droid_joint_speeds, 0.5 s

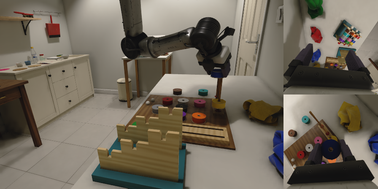R joints -23 11 -65 122 24 -99 98, -35 67 200, -55 32 -77, 50 87 0, 51. L joints 56 15 -41 79 45 -115 39, 606 136 402, 0 0 -100, 0 -100 0, 94. Torso joints 586. Base. Camera 654 6 356, -88 -31 -35, -32 95 -6

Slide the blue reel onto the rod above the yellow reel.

[-0.05, -0.02, -0.06, -0.04, -0.09, 0.06, 0.02, 0.49, 0.00, 0.00, 0.00, 0.00, 0.00, 0.00, 0.00, 0.00, 0.000, 0.000, 0.000, 0.000]
